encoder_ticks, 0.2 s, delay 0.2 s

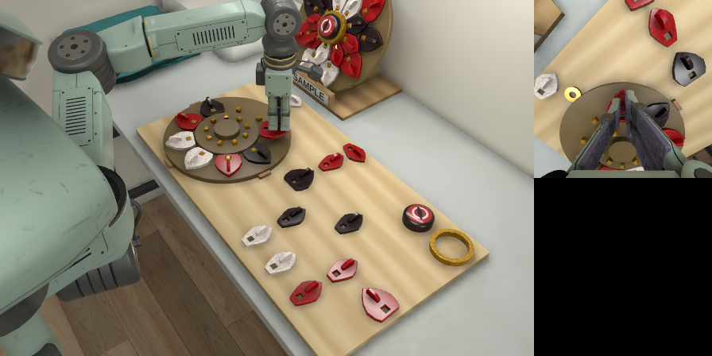R joints -64 102 85 96 77 94 18, 731 138 73, -1 0 -100, -77 -64 0, 6. Torso joints 590. Base. Camera 95 -487 787, 49 51 -71, 71 -70 -2
1318,3209,3013,3135,2927,3119,2249,6,590,0,0,2048

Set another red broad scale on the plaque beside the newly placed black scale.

1316,3206,3017,3141,2934,3113,2248,4,590,0,0,2048
